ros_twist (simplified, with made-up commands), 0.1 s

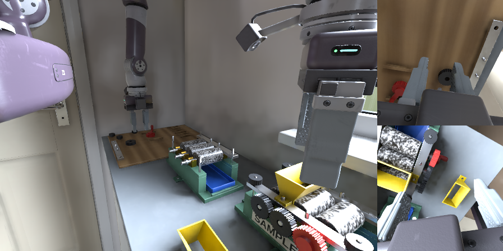R 401 -303 211, 0 0 -100, -81 -58 0, 94. L 334 277 93, 0 -1 -100, -100 -1 0, 34. Base. Camera 177 -414 304, 45 85 -28, 88 -47 0

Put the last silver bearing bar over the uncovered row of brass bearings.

right_twist: {linear: {x: 0.000, y: 0.000, z: 0.000}, angular: {x: 0.00, y: 0.00, z: 0.00}}
right_gripper: {position: 0.094}
left_twist: {linear: {x: -0.158, y: 0.171, z: -0.031}, angular: {x: 0.00, y: 0.00, z: 0.00}}
left_gripper: {position: 0.034}
cmd_vel: {linear: {x: 0.000, y: 0.000}, angular: {z: 0.00}}
